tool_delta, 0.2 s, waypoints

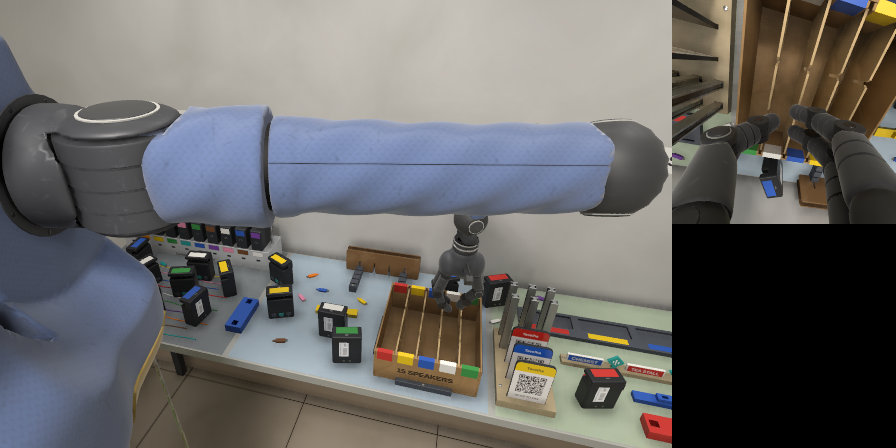R 303 775 882, -1 100 5, -99 -1 11, 11, tips 0 -17 176, 15 16 178, -15 16 178. Base. Camera 923, -1 51 86, 100 1 0

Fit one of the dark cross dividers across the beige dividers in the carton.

R451534486502496472499t500501500i500500500m500500500 B500501500
